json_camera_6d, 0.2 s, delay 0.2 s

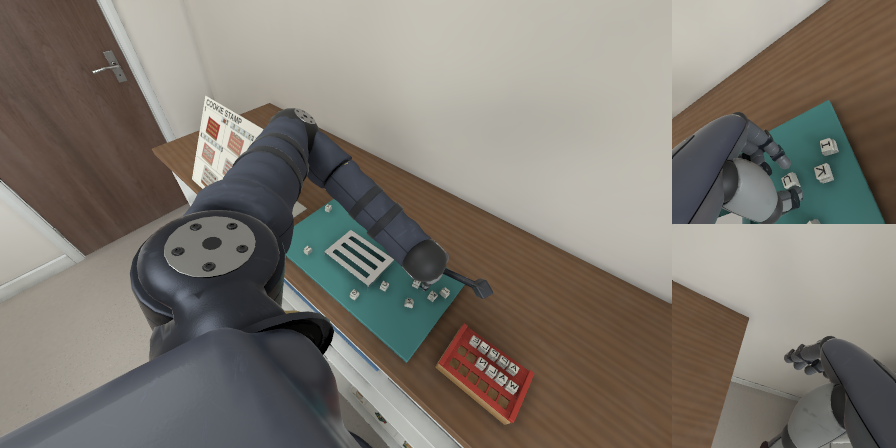R 475 140 117, 0 68 73, 86 -38 35, 96, tips 15 -12 123, 21 106 124, 4 106 125, -13 107 122, -28 104 102. L 219 136 668, 0 68 73, -55 61 -57, 10, tips 15 -29 124, 15 -65 125, 6 -43 74, -10 -40 66, -22 -39 60. Base. Head 59 47. Camera 652, 0 -68 -73
{"right": {"position": [0.475, 0.140, 0.117], "rotation": [-0.518, -0.627, 0.581, 0.855, -0.380, 0.353], "gripper": 0.096, "thumb": [0.015, -0.012, 0.123], "index": [0.021, 0.106, 0.124], "middle": [0.004, 0.106, 0.125], "ring": [-0.013, 0.107, 0.122], "little": [-0.028, 0.104, 0.102]}, "left": {"position": [0.219, 0.136, 0.668], "rotation": [0.833, 0.402, -0.379, -0.553, 0.610, -0.568], "gripper": 0.010, "thumb": [0.015, -0.029, 0.124], "index": [0.015, -0.065, 0.125], "middle": [0.006, -0.043, 0.074], "ring": [-0.010, -0.040, 0.066], "little": [-0.022, -0.039, 0.060]}, "base": [0.000, 0.000, 0.000], "head": [1.025, 0.823]}

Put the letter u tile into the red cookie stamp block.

{"right": {"position": [0.476, 0.141, 0.117], "rotation": [-0.518, -0.627, 0.582, 0.855, -0.380, 0.352], "gripper": 0.096, "thumb": [0.015, -0.012, 0.123], "index": [0.021, 0.106, 0.124], "middle": [0.004, 0.106, 0.125], "ring": [-0.013, 0.107, 0.122], "little": [-0.028, 0.104, 0.102]}, "left": {"position": [0.208, 0.128, 0.697], "rotation": [0.850, 0.386, -0.358, -0.527, 0.626, -0.575], "gripper": 0.010, "thumb": [0.015, -0.029, 0.124], "index": [0.015, -0.065, 0.125], "middle": [0.006, -0.044, 0.074], "ring": [-0.010, -0.040, 0.066], "little": [-0.021, -0.039, 0.060]}, "base": [0.000, 0.000, 0.000], "head": [1.024, 0.823]}
